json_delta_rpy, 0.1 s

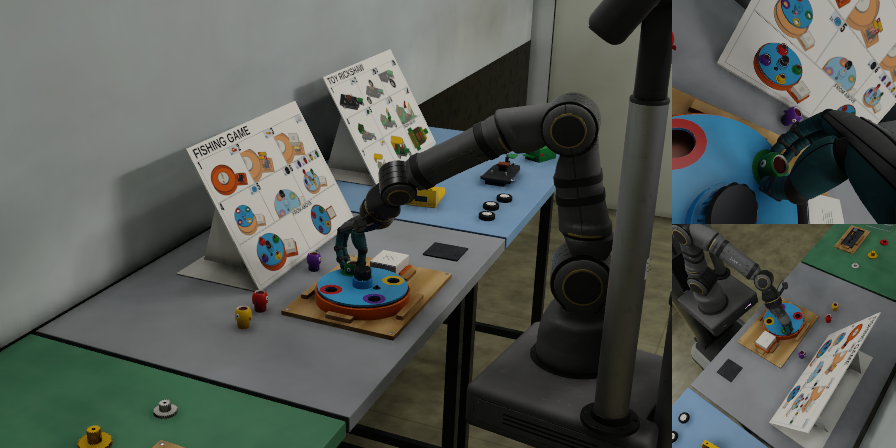R 478 75 52, 0 2 -100, 95 -31 0, 24, tips 12 20 105, 20 57 106, 5 57 105. Base. Camera -413 1419 761, 53 -77 -36, -82 -57 0

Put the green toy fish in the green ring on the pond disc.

{"arm": {"grip": 0.32, "thumb": {"thumb_x": -0.5, "thumb_y": -1.4, "thumb_z": 0.0}, "index": {"index_x": 0.2, "index_y": 1.6, "index_z": 0.0}, "middle": {"middle_x": 0.0, "middle_y": 1.2, "middle_z": 0.4}}}
